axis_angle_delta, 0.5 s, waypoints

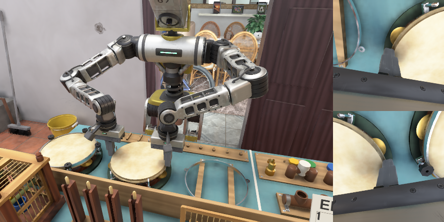R 439 -147 865, 0 0 -100, 0 -100 0, 0. L 438 80 865, 0 1 -100, 1 -100 -1, 0. Base. Camera 998 214 1398, -85 -21 -48, -25 97 0

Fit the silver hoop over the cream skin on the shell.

right position: 0.0 -0.5 0.0; rotation: 0.99 -0.02 0.16 0.4
left position: 0.1 0.6 0.0; rotation: -0.94 -0.17 -0.31 0.4
base: 0.0 0.0 0.0
